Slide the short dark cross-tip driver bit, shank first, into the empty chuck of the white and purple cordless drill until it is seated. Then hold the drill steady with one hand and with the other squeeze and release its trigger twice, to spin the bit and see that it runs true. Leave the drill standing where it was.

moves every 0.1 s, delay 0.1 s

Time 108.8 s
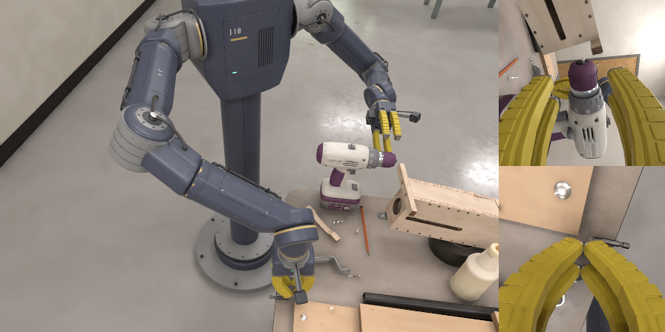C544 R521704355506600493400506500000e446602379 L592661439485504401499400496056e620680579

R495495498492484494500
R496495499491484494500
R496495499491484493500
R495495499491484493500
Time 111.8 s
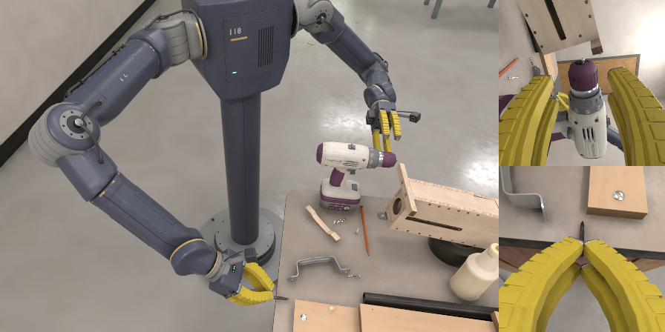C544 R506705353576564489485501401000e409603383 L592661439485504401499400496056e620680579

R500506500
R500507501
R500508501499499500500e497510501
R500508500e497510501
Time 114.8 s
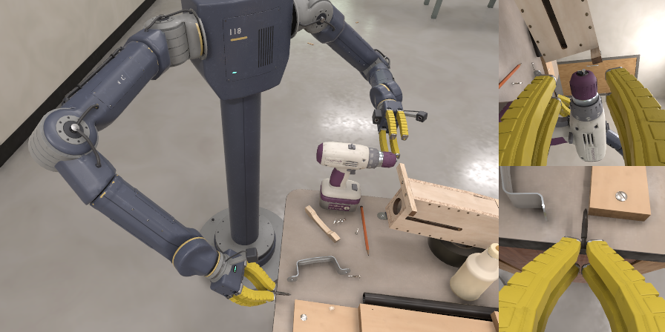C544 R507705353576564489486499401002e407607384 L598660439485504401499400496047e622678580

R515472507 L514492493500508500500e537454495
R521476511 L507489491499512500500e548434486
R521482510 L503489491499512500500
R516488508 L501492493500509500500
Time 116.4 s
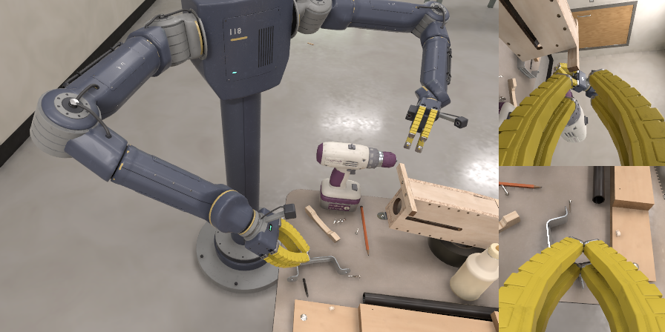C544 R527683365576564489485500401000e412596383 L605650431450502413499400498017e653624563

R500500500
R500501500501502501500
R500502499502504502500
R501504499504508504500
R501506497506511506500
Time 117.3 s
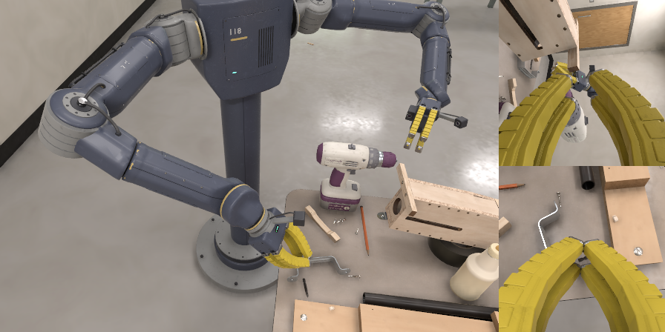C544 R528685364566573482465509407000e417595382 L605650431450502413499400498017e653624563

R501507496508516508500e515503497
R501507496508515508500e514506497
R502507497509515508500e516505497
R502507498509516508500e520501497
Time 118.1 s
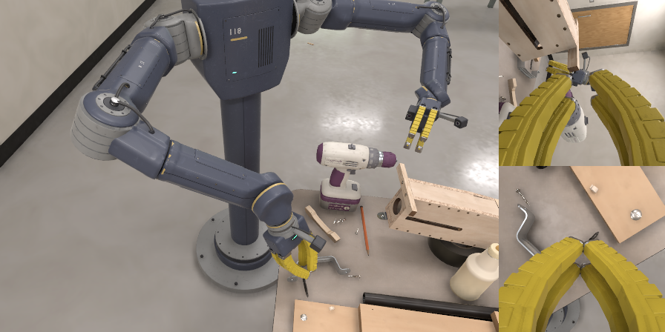C544 R529691361537590478426515435000e433595380 L606650431450502413499400498017e653624563

R502507497509516508500e524499499
R502507497509515508500e526496500
R501507497508515508500
R501507497508516508500
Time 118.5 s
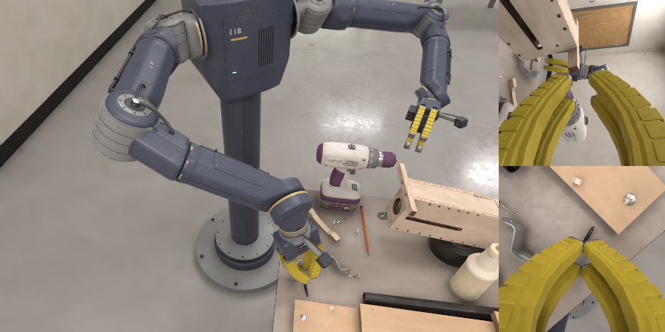C544 R530694360523596484412513455000e442595380 L605650431450502413499400498017e653624563

R502507497508516508500
R502507497509515508500
R502507498508514507500
R502507498508514507500e517515501
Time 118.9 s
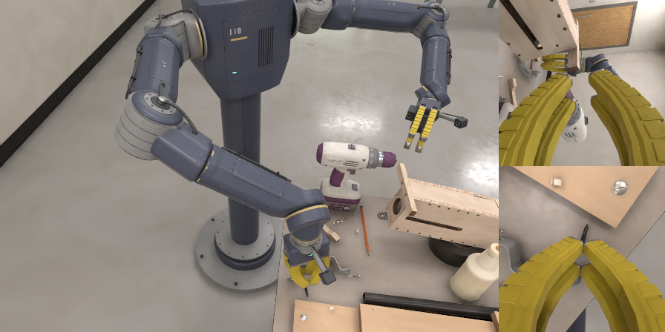C544 R530697359509599492403507477000e452596380 L605650431450502413499400498017e653624563

R501511498506511505500
R500517499504507503500
R500519499501503502500
R501519500
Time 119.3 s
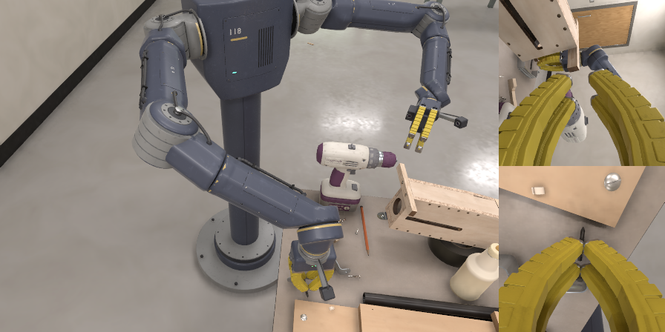C544 R531702358501600500400501493000e458602381 L605650431450502413499400498017e653624563

R501515500
R500511500
R500506499
R500503499500501500500
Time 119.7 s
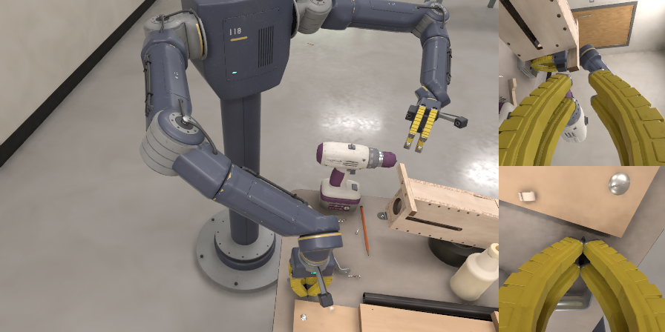C544 R531708358500600500400500493000e460607381 L605650431450502413499400498017e653624563

R499502498500504500500
R497502496500508500500
R495502495500512500500
R493502494500514500500
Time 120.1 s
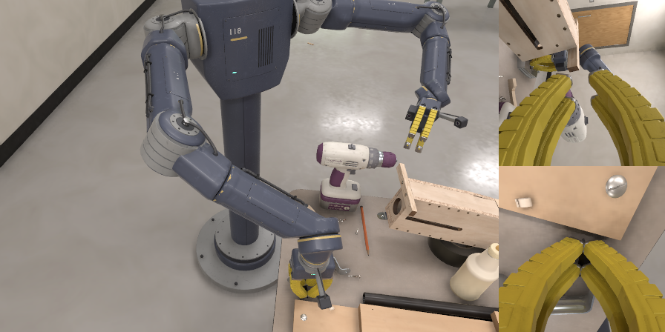C544 R531709357500600500400500499000e460607381 L605650431450502413499400498017e653624563

R490502496500511500500
R487502498500507500500
R485502501e483503498
R484502502e481505498
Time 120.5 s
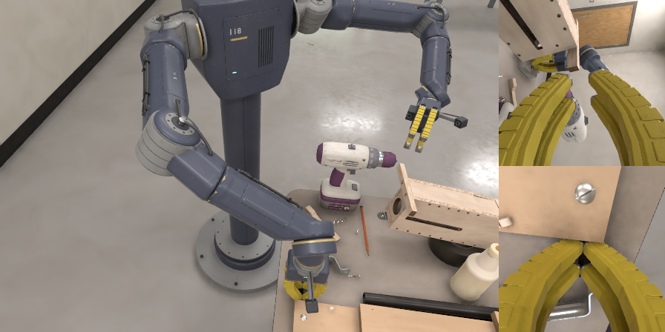C544 R527709356500600500401500514000e457606381 L605650431450502413499400498017e653624563

R484502502
R484502502
R484502503
R484502503
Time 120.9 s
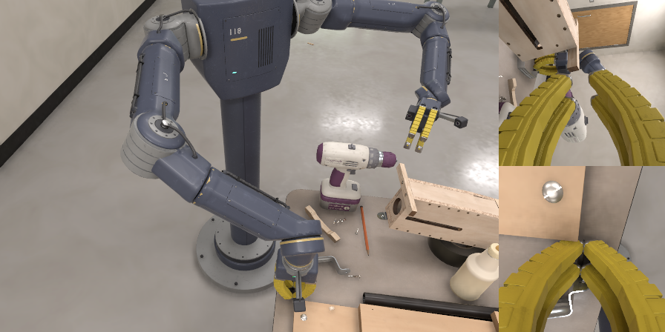C544 R522708356500600500401500515000e450607380 L605650431450502413499400498017e653624563

R488502502
R492502501
R495503500
hold
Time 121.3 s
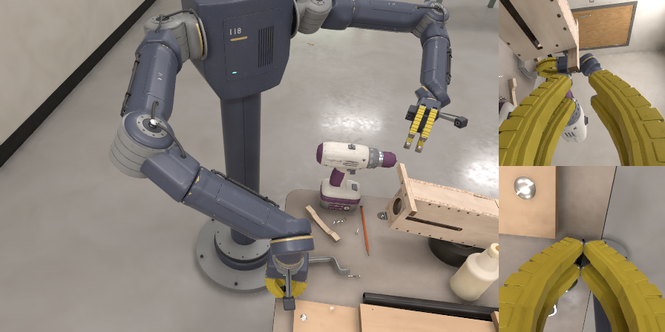C544 R517708357501600500401500515000e445606379 L605650431450502413499400498017e653624563

R499502500
hold
hold
R498502499499503501500
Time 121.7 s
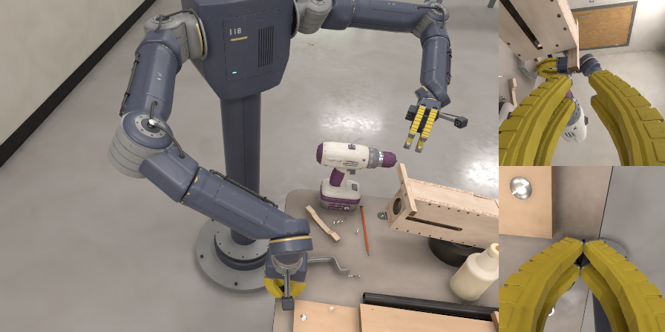C544 R516708357500600501401500515000e445606379 L605650431450502413499400498017e653624563

R497502498499506501500
R496502497500510500500
R495502495500514500500
R495503495500517500500
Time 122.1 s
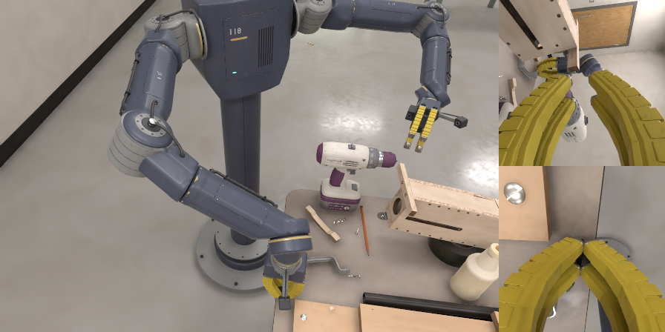C544 R516708357500600500403500522000e445605379 L605650432450502413499400498017e653624563

R496503497500518500500e496505500
R498501499500518500500e496505500
R499502499500519500500
R500501499500520500500
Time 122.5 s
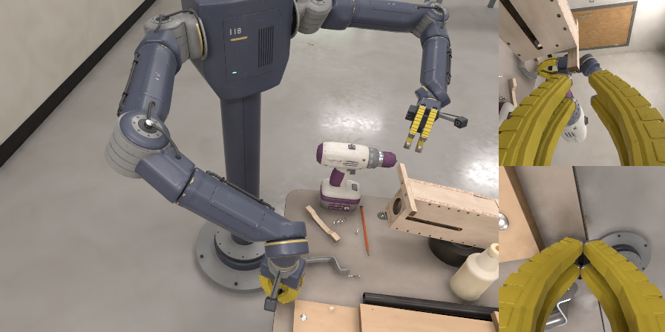C544 R514709355500600500411500546000e444606379 L605650431450502413499400498017e653624563

R500501499500520500500
R500501500499520501500e502499500
R500502500499520501500e499504500
R500502500500520500500e498504500
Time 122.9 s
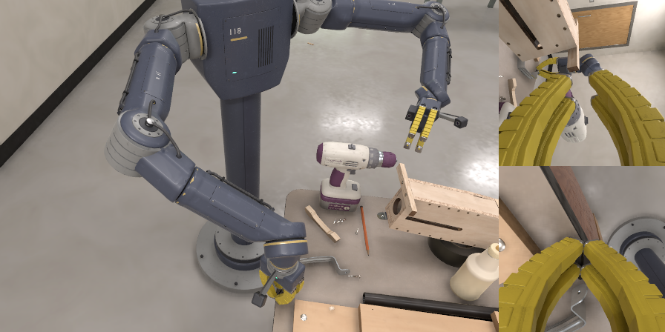C544 R514709355500600500427500568000e444605379 L605650431450502413499400498017e653624563

R500502500500520500500
R500501499500520500500
R500501499500519500500
R499502499500519500500e500501500
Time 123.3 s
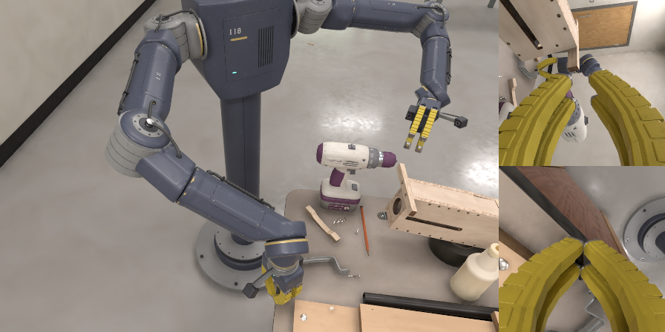C544 R514709355500600500449500586000e444605379 L605650432450502413499400498017e653624563

R499502499500520500500e497505500
R500502499500520500500e498505500
R500502499500520500500
R500501499500520500500
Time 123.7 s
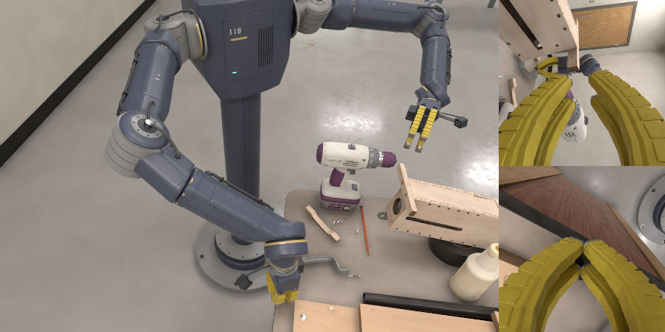C544 R514709355500600500474500597000e443606379 L605650431450502413499400498017e653624563

R499501499500520500500
R499502498500519500500
R499502498500517500500e498506500
R498501499500513500500e495508500
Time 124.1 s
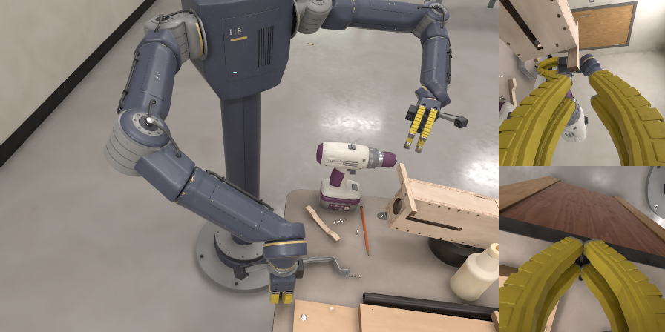C544 R514709354500600500499500600000e444605379 L605650431450502413499400498017e653624563

R495501500500508500500
R495501501500504500500
R495502501
hold
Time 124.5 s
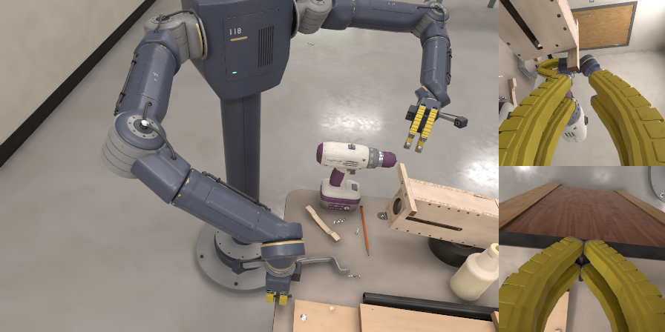C544 R512709354501600500515500599000e442606379 L605650431450502413499400498017e653624563

hold
hold
R498501500
R497501501
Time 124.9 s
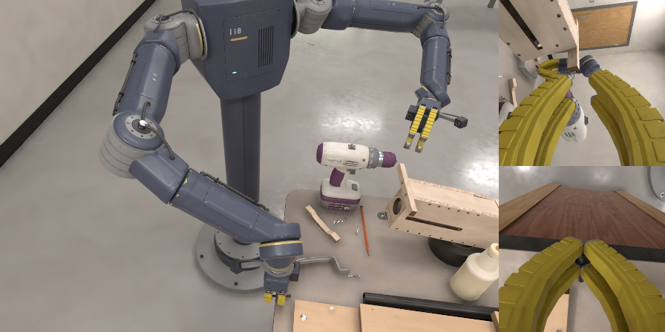C544 R511709354501600500515500599000e441606379 L605650431450502413499400498017e653624563

R496501501
hold
R498497500
R499493500500500501500
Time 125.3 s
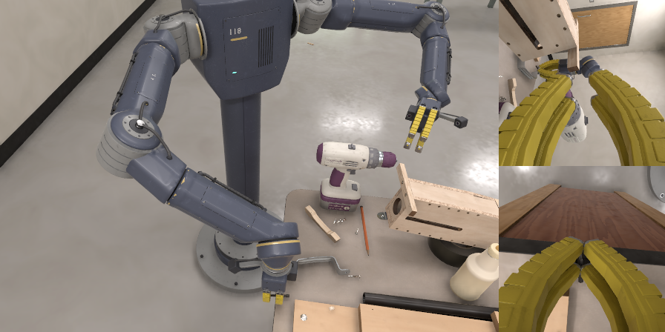C544 R510709354501600500515500599000e440606379 L605650431450502413499400498017e653624563

R500488500501500502500
R500486500501500504500
R498489500502500509500
R497494501502500513500e526497501
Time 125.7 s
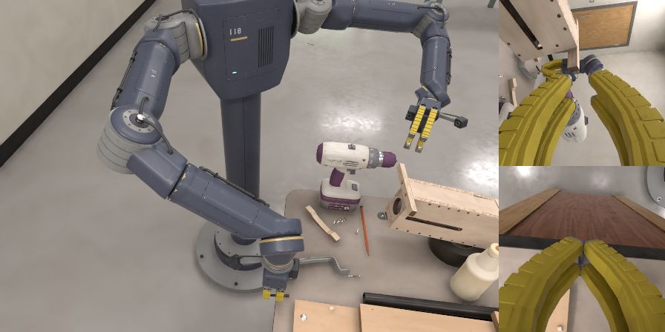C544 R510704354496600500515500599000e441603379 L605650431450502413499400498017e653624563

R497498501503500516500e531504501
R496499501503500518500e536507503
R496498501503500519500e538509504
R496498501503500519500e537512505
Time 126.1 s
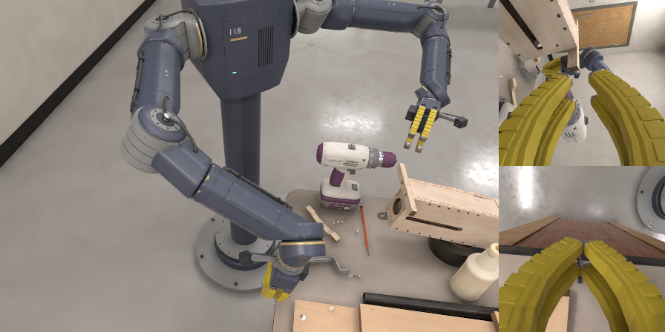C544 R508703355474596504515500599000e452603380 L605650431450502413499400498017e653624563

R496498501504500519500e536516506
R496499501504499519500e535519507
R497498501503499518500e534520509
R496499501502500517500e530520509
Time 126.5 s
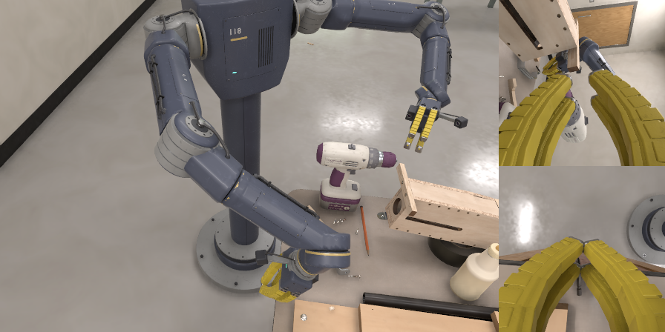C544 R506702355450586508515499599000e466609382 L605650431450502413499400498017e653624563

R497498500501500513500e523516508
R499499500501500508500e515512505
R499499500501500504500
hold
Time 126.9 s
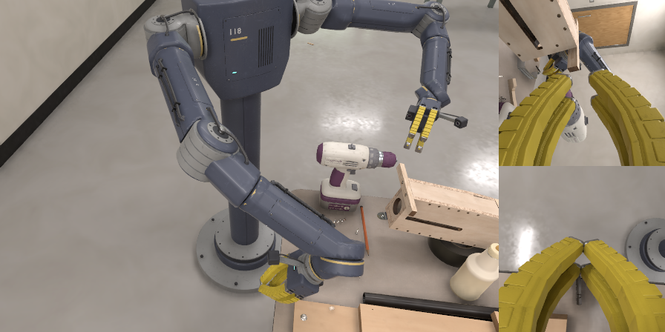C544 R505701355437577510515500599000e475616386 L605650431450502413499400498017e653624563

hold
hold
R500501500500499500514
R500503499500498500500e497506500
R499504499500496500500e495509499
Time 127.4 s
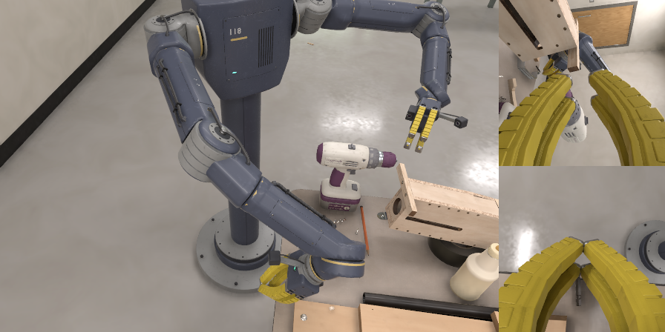C544 R505702355437577509514500599000e476616386 L605650431450502413499400498017e653624563

R499505499500495500500e494510499
R499506499500495500500
R499507498500496500500
R500507498500497500500
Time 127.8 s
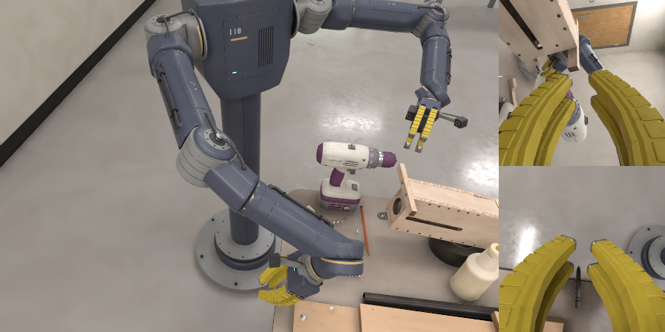C544 R505704354436577505508500600015e474620386 L605650431450502413499400498017e653624563

R500507499499498500500
R500506500
R500506500
R500504500
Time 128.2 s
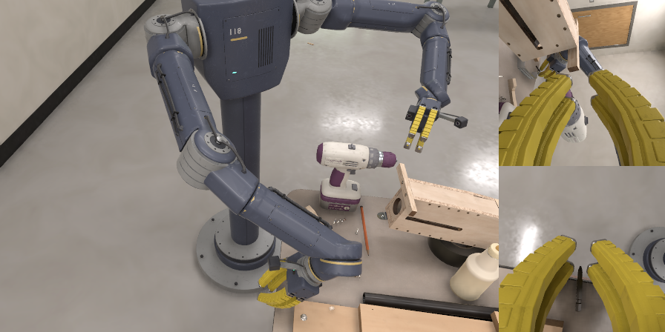C544 R505706354436577503506500600015e474622386 L605650431450502413499400498017e653624563

R501503500
hold
hold
hold
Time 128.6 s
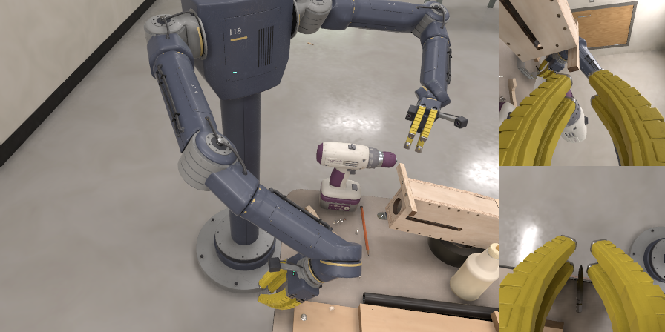C544 R505707354436577503506500600015e474623386 L605650431450502413499400498017e653624563

hold
R501499501
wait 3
R500500500500500500485
hold
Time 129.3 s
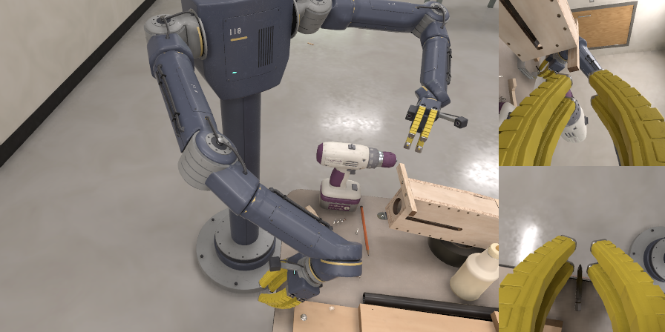C544 R506707354436577503506500600015e475623386 L605650431450502413499400498017e653624563

hold
hold
hold
hold
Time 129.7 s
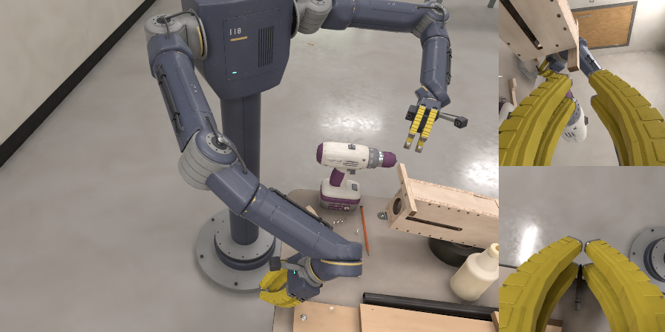C544 R506707354436577503506501600002e475623386 L605650431450502413499400498017e653624563

hold
hold
hold
hold
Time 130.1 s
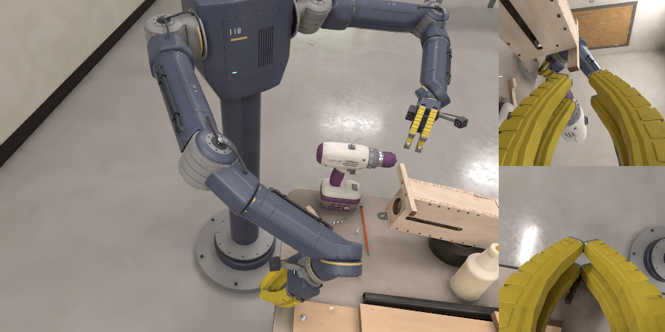C544 R506707354436577503506500600000e475623386 L605650431450502413499400498017e653624563

R501500500500501500500
R502500500500503500500
hold
hold
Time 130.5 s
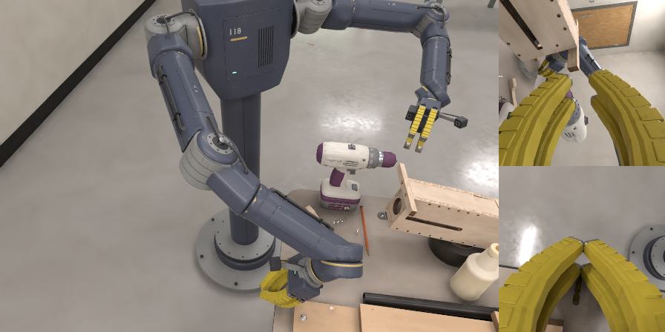C544 R506707354436577505508500600000e475623386 L605650431450502413499400498017e653624563

hold
R501500500500503500500
R502499501500505500500
R502499500500504500500
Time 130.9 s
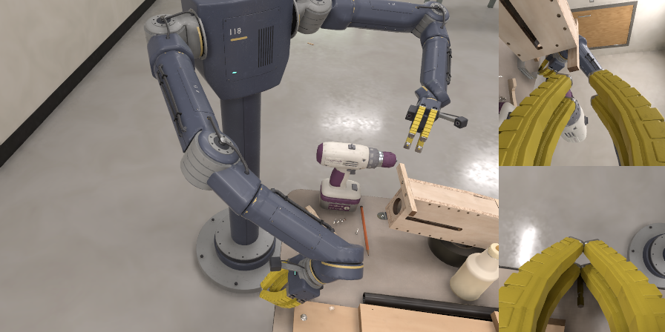C544 R506707354436577507511500599000e476623387 L605650431450502413499400498017e653624563

R502499500
R502500500
R502500500
R503500500
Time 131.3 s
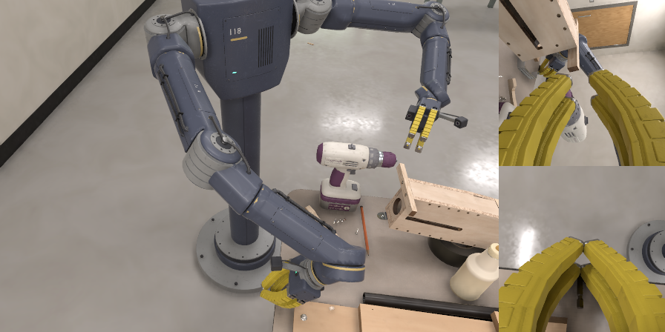C544 R507707354436577508513501599000e477623387 L605650431450502413499400498017e653624563

R503499500
hold
R502500500
R502500499
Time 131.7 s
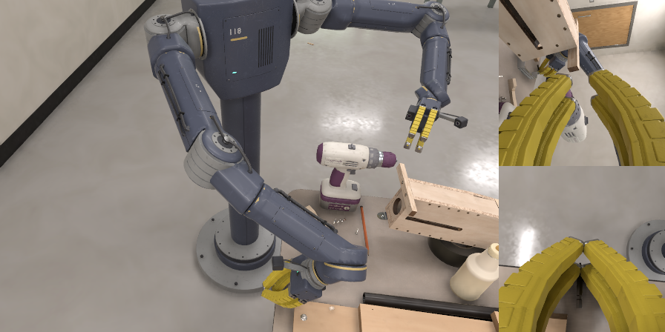C544 R507706354436577508513500599000e477623387 L605650431450502413499400498017e653624563

R503499499
hold
hold
R502497500500500500500
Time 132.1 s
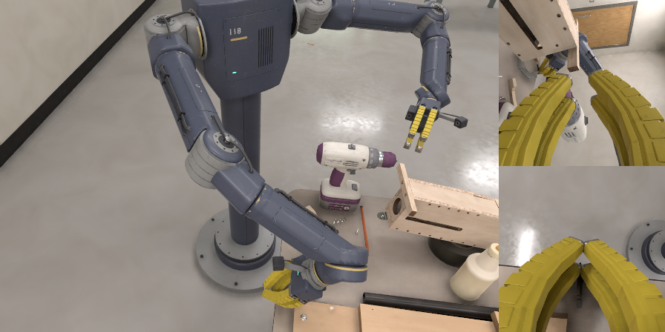C544 R507706354436576509514500599000e478623388 L605650431450502413499400498017e653624563

R501494500
R501493500500500497500
R499494500499499494500
R501497499498499489500
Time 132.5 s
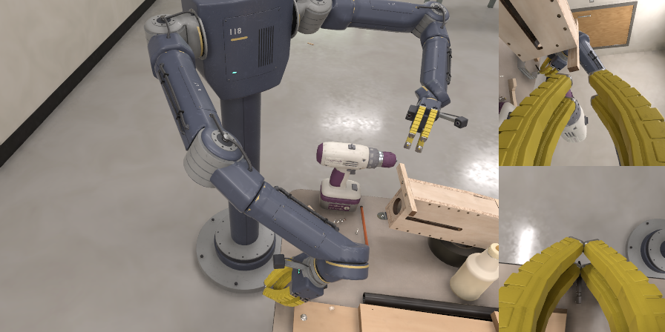C544 R508704354438578508513500599000e477622387 L606650432450502413499400498017e653624563

R504501499498499485500 L500500500
R505502499498500482500
R505503499498499480500
R506502499497499480500
